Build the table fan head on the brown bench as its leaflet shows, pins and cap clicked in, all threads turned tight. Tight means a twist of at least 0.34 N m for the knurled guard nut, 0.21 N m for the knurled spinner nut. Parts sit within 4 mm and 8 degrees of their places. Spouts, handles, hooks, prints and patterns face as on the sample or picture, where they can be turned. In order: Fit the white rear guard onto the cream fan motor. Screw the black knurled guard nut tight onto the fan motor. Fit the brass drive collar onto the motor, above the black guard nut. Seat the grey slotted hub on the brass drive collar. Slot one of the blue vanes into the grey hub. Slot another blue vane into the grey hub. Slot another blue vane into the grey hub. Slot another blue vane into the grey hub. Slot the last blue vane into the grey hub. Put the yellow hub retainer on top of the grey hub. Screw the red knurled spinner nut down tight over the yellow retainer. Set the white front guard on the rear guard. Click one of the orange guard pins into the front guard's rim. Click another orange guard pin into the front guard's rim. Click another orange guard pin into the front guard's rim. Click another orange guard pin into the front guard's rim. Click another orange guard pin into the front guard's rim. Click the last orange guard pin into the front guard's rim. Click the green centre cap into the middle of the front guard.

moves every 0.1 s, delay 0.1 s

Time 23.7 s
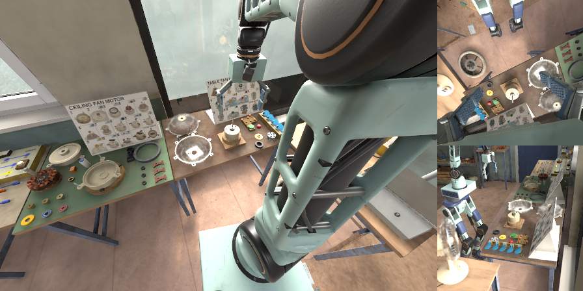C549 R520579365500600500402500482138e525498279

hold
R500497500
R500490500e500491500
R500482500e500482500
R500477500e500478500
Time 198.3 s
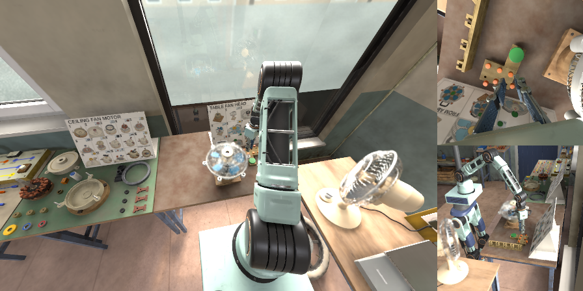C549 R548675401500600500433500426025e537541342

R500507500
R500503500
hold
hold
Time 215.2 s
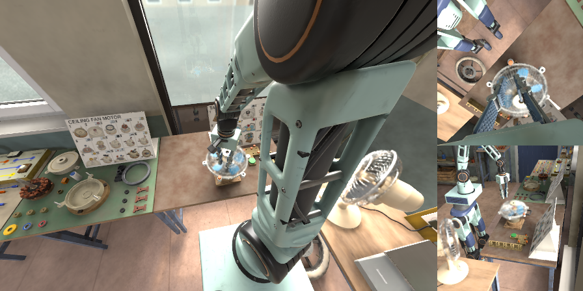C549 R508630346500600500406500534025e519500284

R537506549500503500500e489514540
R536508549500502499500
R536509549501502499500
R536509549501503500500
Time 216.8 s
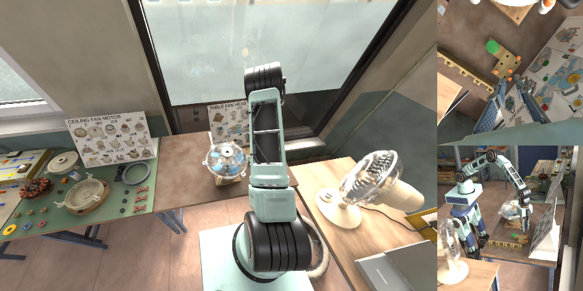C549 R556664413500600500411500545025e530545345

R500527500
R500518500
R499511500
R500506500
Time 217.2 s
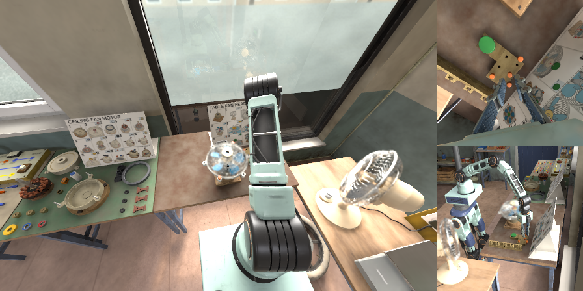C549 R556676413500600500411500545025e531552348

R500503500
hold
hold
hold
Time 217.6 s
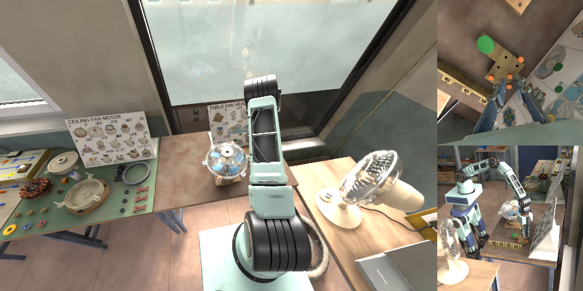C549 R556678413500600500411500545025e531553349

hold
R500506500
R500512500
R500513500
R500509500
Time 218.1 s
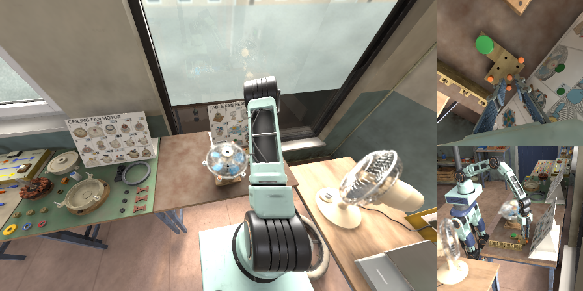C549 R556680413500600500411500545025e531555350

R500506499
R500505499
hold
hold
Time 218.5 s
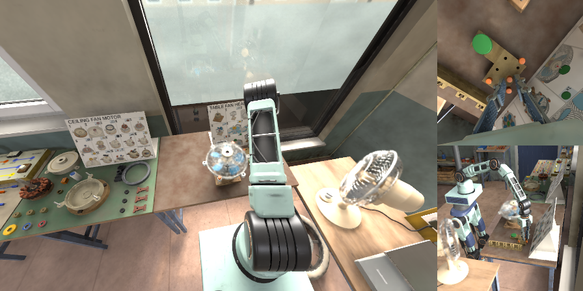C549 R556684412500600500411500545025e531557350

R500500500500500500475
hold
hold
hold
hold
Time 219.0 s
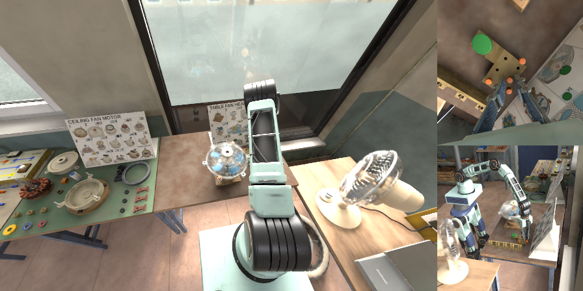C549 R556684412500600500411500545025e531557350

hold
hold
hold
hold
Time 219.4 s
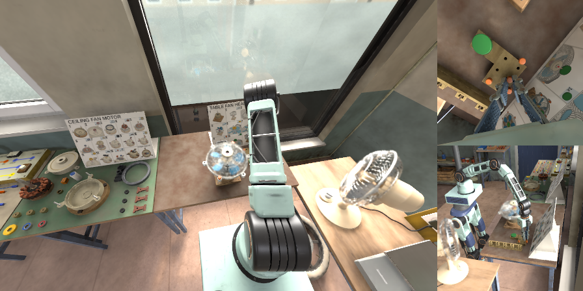C549 R556684412500600500411500545014e531557350

hold
R500491500
R500481499500501500500
R498473494500504500500
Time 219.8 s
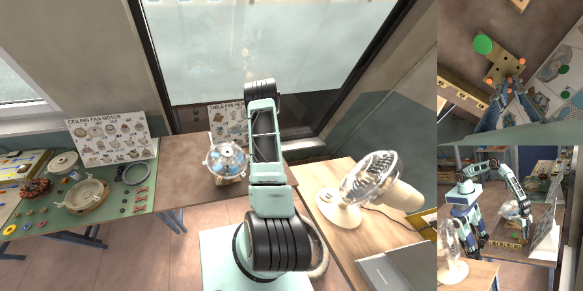C549 R556681412500600501411500545014e531556350

R495470487499509500500
R490465475499516500500e481464482
R486462464500523500500
R484462458500527500500
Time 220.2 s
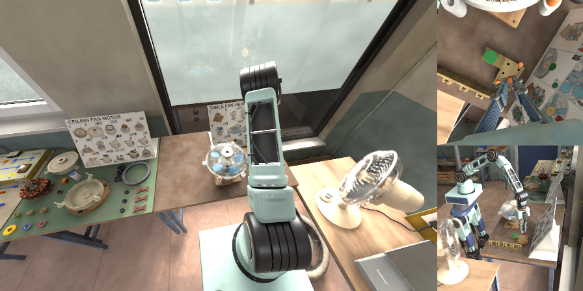C549 R552668404500600501421499561014e526544344

R484464456499528500500
R484467456499528500500
R484469457499528500500
R486474463499524500500
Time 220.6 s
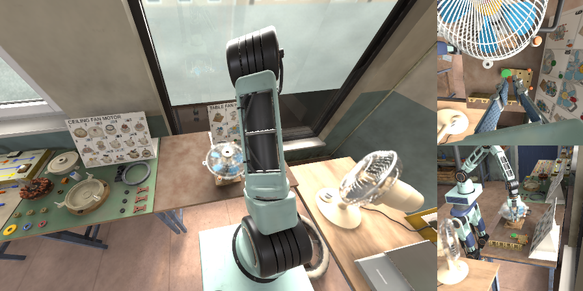C549 R546652385500600502452498588014e517525329

R489481470498519500500
R492489479498514500500
R495495486499510500500
R497500492500505500500
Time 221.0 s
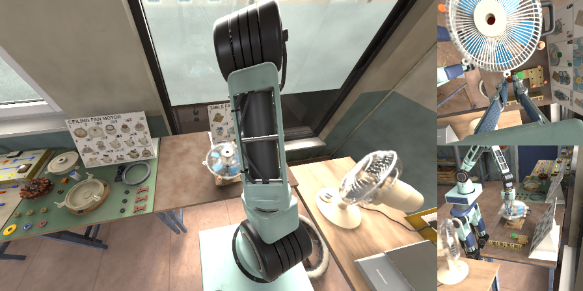C549 R541645373500600501477499597014e512515317

R499503496500502500500
hold
hold
hold
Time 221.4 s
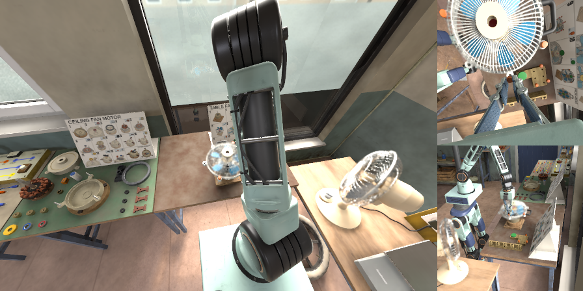C549 R541646372500600501480500598014e511515316

hold
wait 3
R499504501
R499507501
R500508501
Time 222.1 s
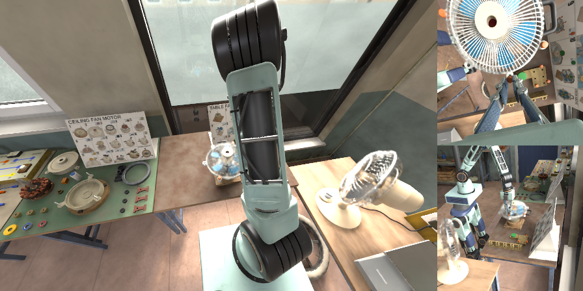C549 R541647372500600500480500598014e511515316

R500506500
R500505500
R500504500
hold
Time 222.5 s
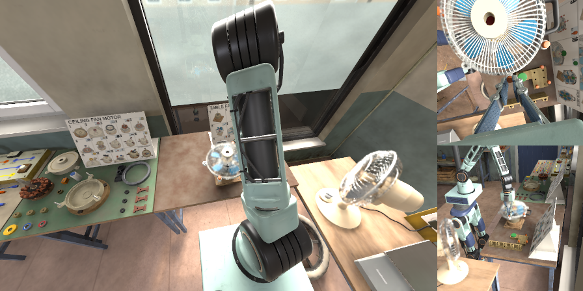C549 R541649372500600501480499598014e511516318

hold
hold
R500507500
R500512500
R500513501
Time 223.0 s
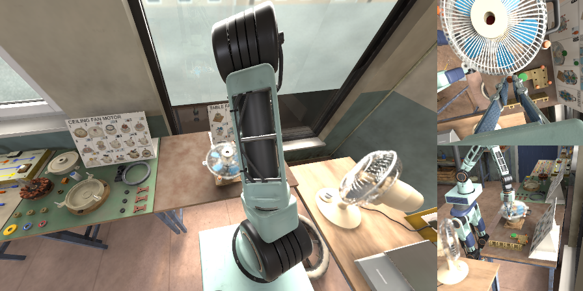C549 R541650372500600500480500598014e511517319

R500514501
R500512501
R500514501
hold
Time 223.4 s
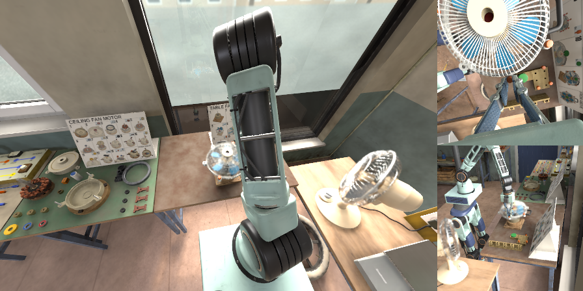C548 R541652373500600501480499598014e512518321

R500515501
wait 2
R500507501
R500501500500500500511
R500500500
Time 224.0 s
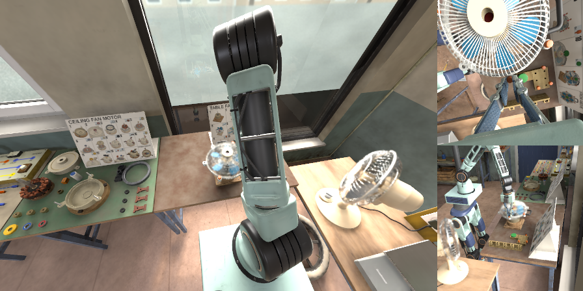C549 R541652372500600501480500598014e511518320

hold
hold
R500498500
R500490500
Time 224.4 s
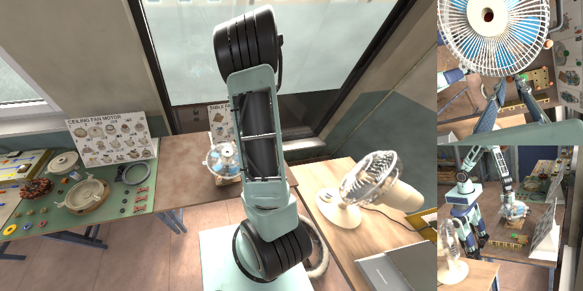C549 R541652372500600501480499598025e512518320

R501482501500499500500
R506482508500492500500
R513490516499483500500
R520511524499475500500
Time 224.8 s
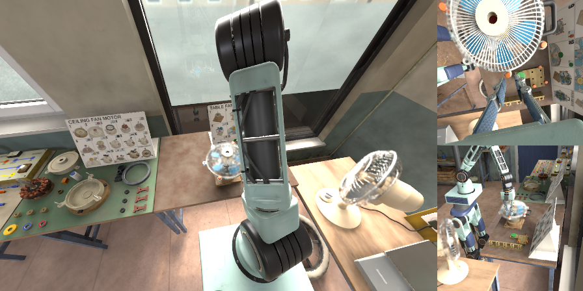C549 R543645374500600501472499596025e512515317

R525529529500468500500
R527538532500465500500
R528540533500464500500
R527539533500464500500
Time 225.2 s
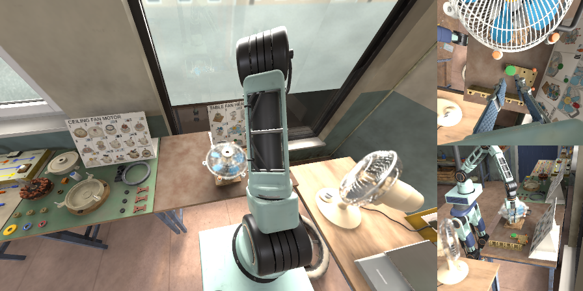C549 R553657387500600499431501572025e521525330

R526538532501465500500e529538528
R522533527501471500500e524534522
R517526520501478500500e519527515
R510518513501486500500
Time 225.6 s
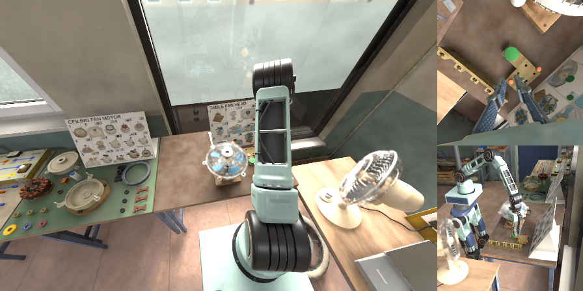C549 R563672399500600499405500532025e534541342

R506513507501492500500
R503508503501496500500
R501505501501498500500
R500503501
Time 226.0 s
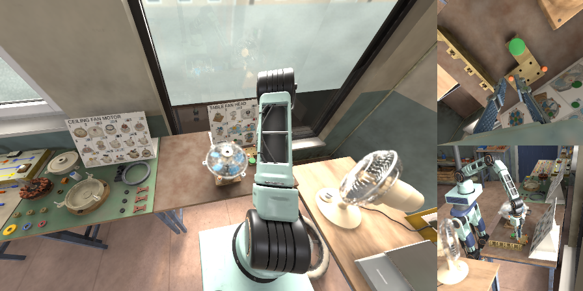C549 R566677403500600499402500521025e538547346

hold
hold
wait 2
R499506499
R498512498
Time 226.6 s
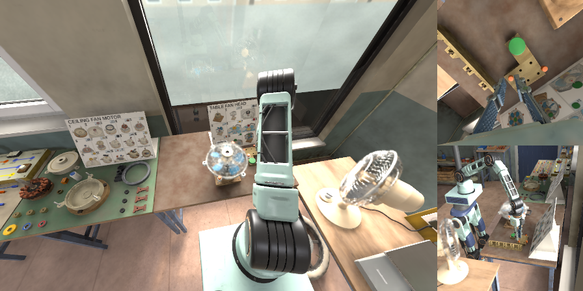C549 R566678403500600500402500521025e538547346

R498513498
R500510499
R500507500
R500505500
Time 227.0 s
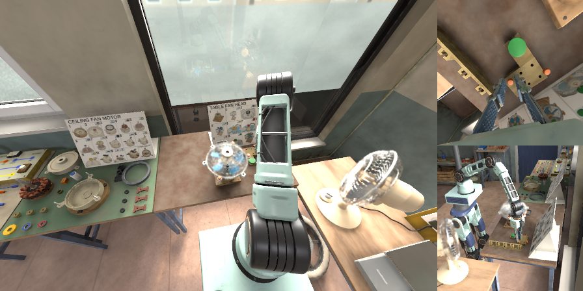C549 R565682402500600500402500521025e539550347

hold
hold
R500500500500500500475
hold
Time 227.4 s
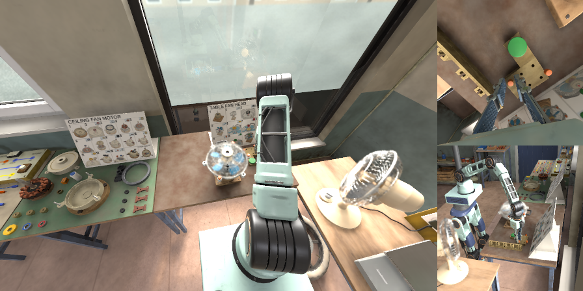C549 R565684402500600500402500521025e539551347

hold
hold
hold
hold
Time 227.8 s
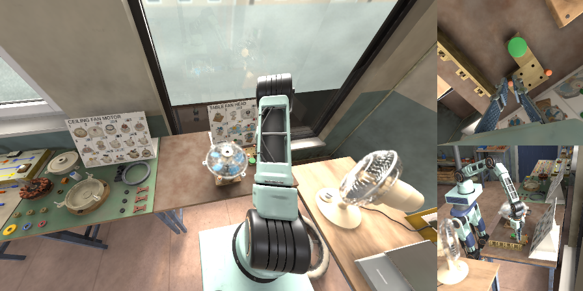C549 R565684402500600500402500521014e539551347

hold
hold
R500491500
R500480500
R499470498500499500500
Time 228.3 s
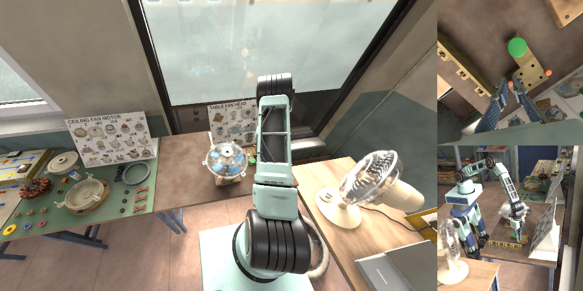C549 R565682402500600500402500521014e538550347

R497463495500498500500
R492457486500494500500
R486454477499490500500
R480455467499485500500
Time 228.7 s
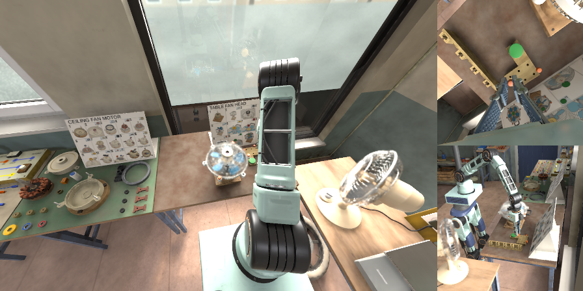C549 R564667399500600501401500516014e536538340

R477462461499482500500
R475469457499481500500
R473472453498480501500
R472474452498479501500
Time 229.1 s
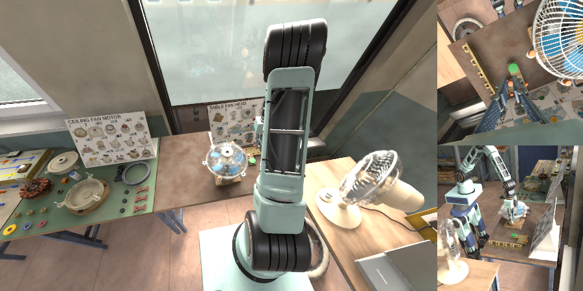C549 R554650383501600501400501492014e532519323

R472475453499478500500
R472476453499478500500
R472478453498479501500
R474486456498480501500
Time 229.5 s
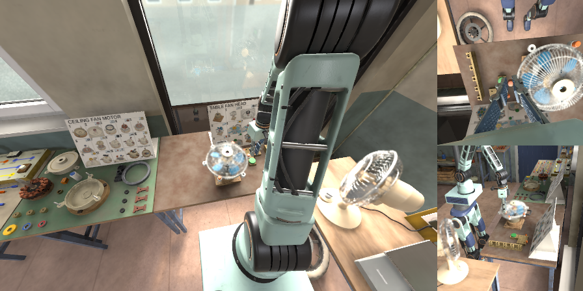C549 R542638362500600501408501460014e529505302

R477497461499482500500
R482511470499486500500
R488521480499491500500
R493522490499495501500
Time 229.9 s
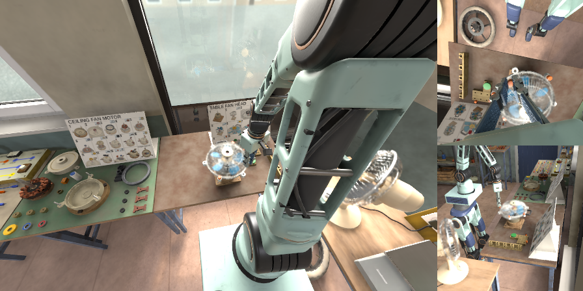C549 R533637346501600501422501438014e528500289

R497516496
R500511499
R500508499
hold
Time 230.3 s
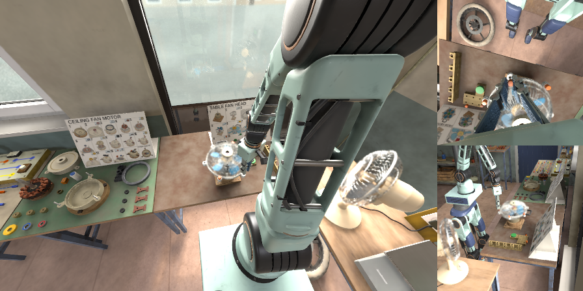C549 R531644342500600500425500434014e527502294

hold
hold
hold
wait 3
R501504500
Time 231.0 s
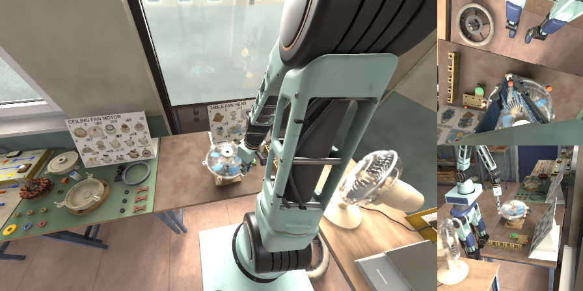C549 R531645342500600500424500434014e527502294

R501508500
R501508500
R500506500
R500505499
